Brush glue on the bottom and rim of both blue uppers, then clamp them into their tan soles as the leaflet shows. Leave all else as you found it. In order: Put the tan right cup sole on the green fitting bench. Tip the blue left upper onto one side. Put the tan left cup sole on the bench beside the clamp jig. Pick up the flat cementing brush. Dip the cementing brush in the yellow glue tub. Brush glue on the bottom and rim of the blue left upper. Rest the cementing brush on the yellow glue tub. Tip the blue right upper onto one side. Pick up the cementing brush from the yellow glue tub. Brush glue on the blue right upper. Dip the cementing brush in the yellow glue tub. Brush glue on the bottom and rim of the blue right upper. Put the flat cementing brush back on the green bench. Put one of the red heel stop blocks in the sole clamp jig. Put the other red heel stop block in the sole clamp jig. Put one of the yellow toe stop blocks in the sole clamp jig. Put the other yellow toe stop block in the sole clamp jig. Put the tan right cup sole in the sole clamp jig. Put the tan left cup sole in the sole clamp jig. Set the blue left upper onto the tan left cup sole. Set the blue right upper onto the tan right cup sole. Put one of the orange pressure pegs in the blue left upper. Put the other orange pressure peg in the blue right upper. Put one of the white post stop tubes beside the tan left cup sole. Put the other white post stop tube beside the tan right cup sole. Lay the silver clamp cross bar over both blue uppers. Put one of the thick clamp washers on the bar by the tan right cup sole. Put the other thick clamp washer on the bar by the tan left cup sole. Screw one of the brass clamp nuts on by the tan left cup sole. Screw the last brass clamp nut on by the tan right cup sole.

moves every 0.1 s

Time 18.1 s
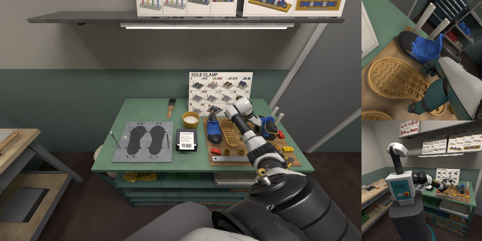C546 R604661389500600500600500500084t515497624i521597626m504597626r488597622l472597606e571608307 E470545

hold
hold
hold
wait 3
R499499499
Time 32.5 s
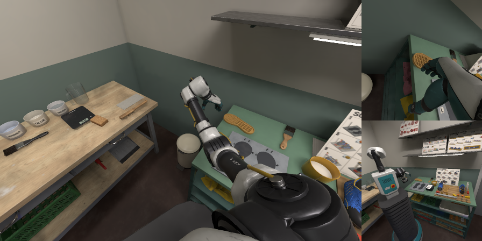C546 R539633403500600500592500539085t515497625i521597626m504597626r487597622l472597606e530611318 E470545

R477490497499504499500
R491495498
hold
hold
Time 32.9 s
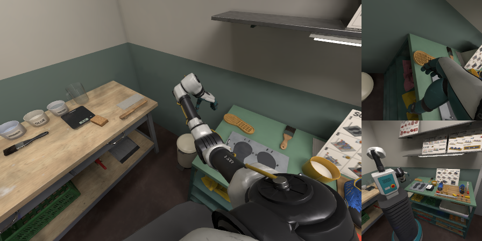C546 R533631403501600499594500535085t515497625i521597626m504597626r487597622l472597606e524608319 E470545

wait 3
R499498498
hold
hold
R499499499
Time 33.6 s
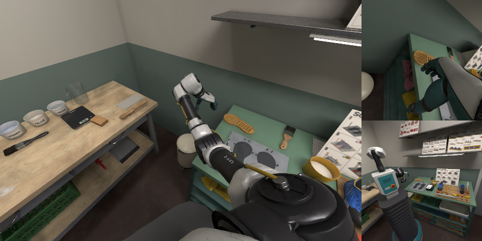C546 R533631403501600499593500535085t515497625i521597626m504597626r487597622l472597606e524609319 E470545

B497499497
B491496488
B482492475
B473489463
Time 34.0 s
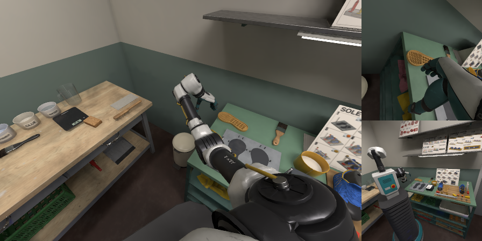C546 R534631402501600499593499535085t515497625i521597626m504597626r487597622l472597606e524609319 E470545

B464486454
B458483446
B454482440
B451482436
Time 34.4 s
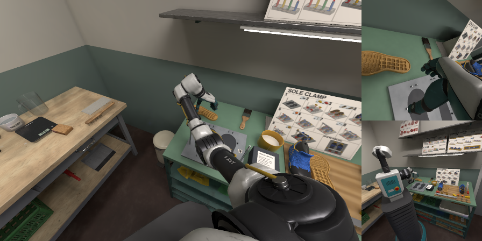C546 R533631403500600499594500535085t515497625i521597626m504597626r487597622l472597606e520609321 E470545

B451482435
B452482437
B456483442
B461485449
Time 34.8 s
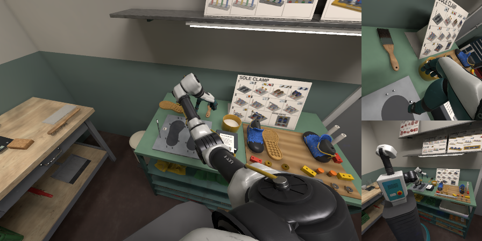C546 R532631403500600500594500535085t515497625i521597626m504597626r487597622l472597606e519609322 E470545

B468487457
B475490467
B485494479
B494497491
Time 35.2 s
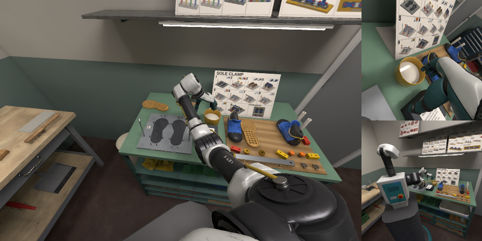C546 R532631404500600500593500536085t515497625i521597626m504597626r487597622l472597606e522609321 E470545

B499495494
B500489488
B500481479
R506499499 B498473470
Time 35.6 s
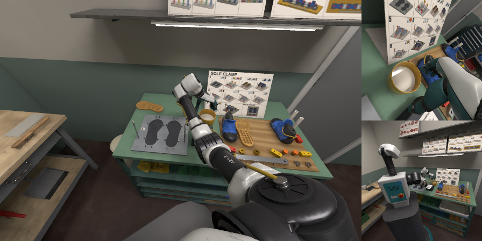C546 R534631404501600499593499536085t515497625i521597626m504597626r487597622l472597606e524608319 E470545

B497466462
B496461455
B496457450
B496454447
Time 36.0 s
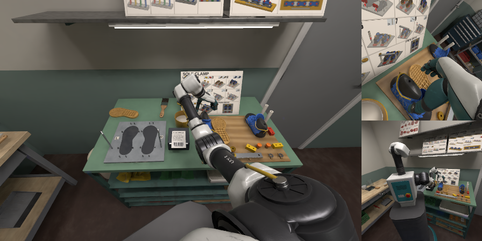C546 R534631403500600499594500535085t515497625i521597626m504597626r487597622l472597606e521609319 E470545

B496453446
B495453445
B495454446
B496457451
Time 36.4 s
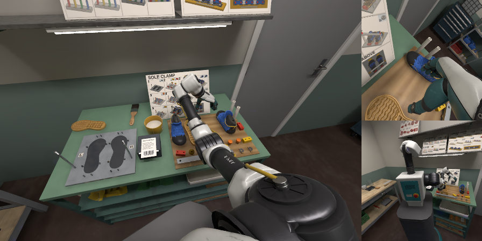C546 R533631403500600499594500535085t515497625i521597626m504597626r487597622l472597606e520609318 E470545

B497460455
B497466461
B498473469
B499480477
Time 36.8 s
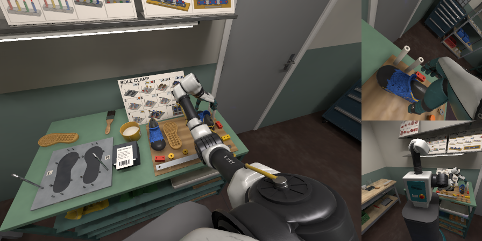C546 R532631403500600499593500535085t515497625i521597626m504597626r487597622l472597606e521609318 E470545

B499488486
hold
hold
hold
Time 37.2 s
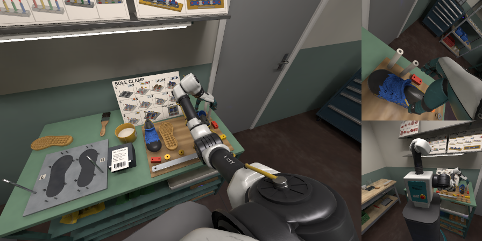C546 R532631403501600499593500536085t515497625i521597626m504597626r487597622l472597606e524609319 E470545

hold
hold
hold
hold
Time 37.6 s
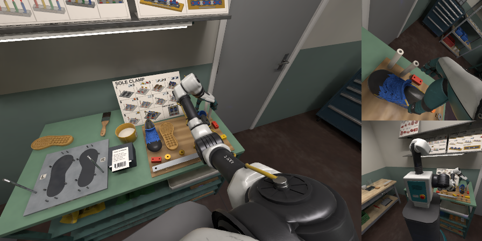C546 R533631403500600499593500535085t515497625i521597626m504597626r487597622l472597606e524608319 E470545

hold
hold
hold
R503506498t500502500i500498500m500498500r500498500l500498501
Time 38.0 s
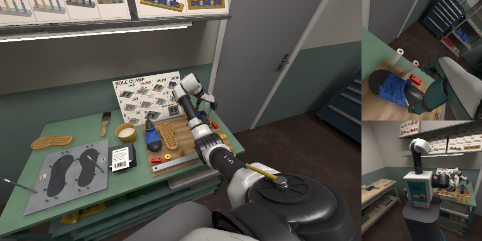C546 R533631403501600499593500536085t515497625i521597626m504597626r487597622l472597606e524608319 E470545

R506513498501501501500t500504501m500499500r500496500l500497501
R505510498t500514501i500493501m500496500
R502502499t500503500i500498500m500499500
Rt500513500i500493501m500496500
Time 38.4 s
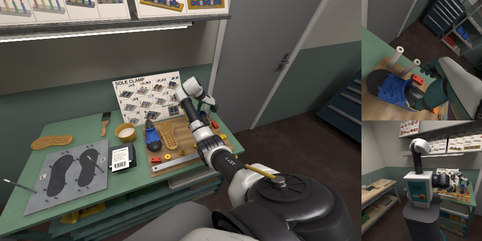C546 R535635403500600500594500535073t515505625i521592626m504594626r487593622l472594607e526610318 E470545

Rt500499500i500500499m500498500
Rt501510500i500494500m500495500
R498505498t500491499i500503499m500500499
R496518496500501500500t500492499m500501500
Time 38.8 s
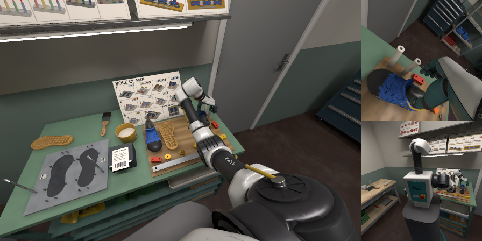C546 R534637403500600500594500535068t515508625i521589626m504591625r487593622l472594607e526610318 E470545

R496528494
R496531495500501500500i500502500
R497530496
R499526497
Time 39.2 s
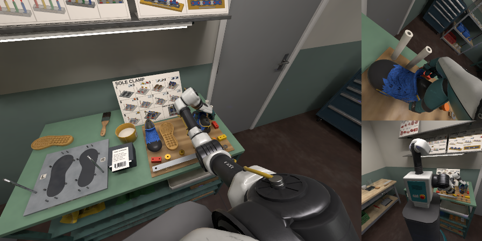C546 R533650402500600500594500533076t515501625i521593625m504593625r487593622l472594607e525614315 E470545

R500518498
hold
hold
hold
hold
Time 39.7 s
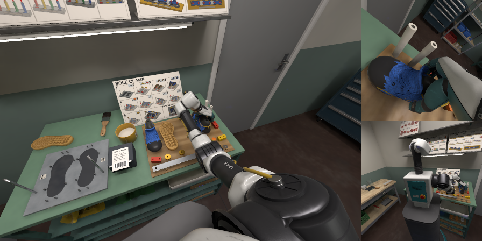C546 R533654402500600500594500533076t515501625i521593625m504593625r487593622l472594607e525614314 E470545

hold
R500498499
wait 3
Rt500504500i500495500m500495500r500495500l500489502
hold
Rt500504500i500495500m500495500r500495500l500490501
Rt500504500i500495500m500495500r500495500l500494500
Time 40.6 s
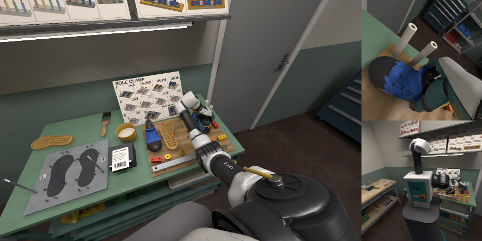C546 R533654402500600500594500533068t515505625i521588625m504588625r488588622l472583609e525614314 E470545

Rt500504500i500495500m500495500r500495500l500494500
Rt500504500i500495500m500495500r500495500l500499500
Rt500504500i500495500m500495500r500495500
Rt500499500i500495500m500495500r500495500
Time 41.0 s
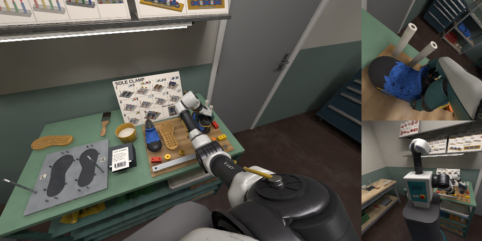C546 R533654402500600500594500533060t515508625i521583625m504583626r487583622l472581609e525614314 E470545

Rt500506500i500497500m500499500r500499500l500499500
Rt501519498i500493499m500497499r500498500l500498500
Rt501531495i500488498m500495498r500497499
Rt501532494i500486498m500493498
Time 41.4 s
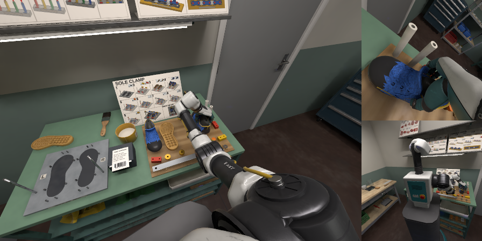C546 R533654402499600500594501533057t515510624i521582625m504582625r487582622l472580609e525614314 E470545

Rt502533494i500482498m500490498l500497501
Rm500489498
Rt501532494
R501498499l501499500
hold
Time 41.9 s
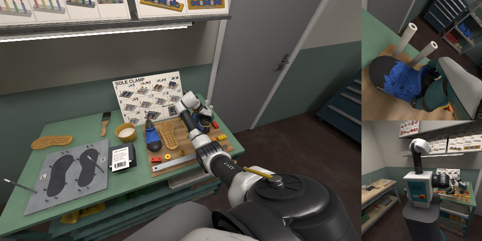C546 R533654402499600500594501533056t515510624i521581625m504581625r487581621l472579609e525614314 E470545

hold
hold
R500484498500500500500
R500472498499500503500
R498473499498500511500
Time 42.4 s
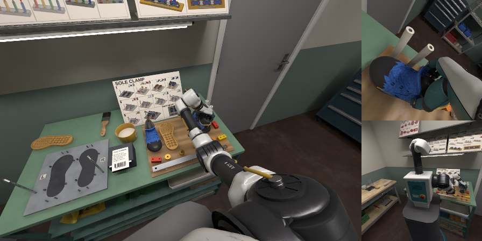C546 R533649401497600499594503533056t516510624i521581625m504581625r487581621l473579609e526614314 E470545

R495485497496500520500
R492492494493500529500
R490494491491500534500
R486494487489501535500
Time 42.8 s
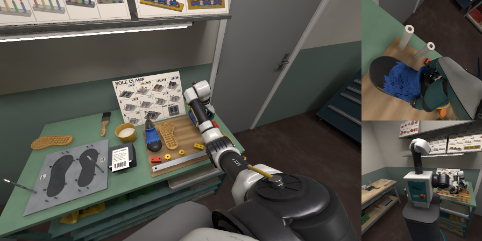C546 R529646399461592490586540531056t516510624i521581626m504581625r487581621l473579609e537611317 E470545

R481494482488503535500
R479495479487504534500
R480497479487503532500
R483504483490502528500
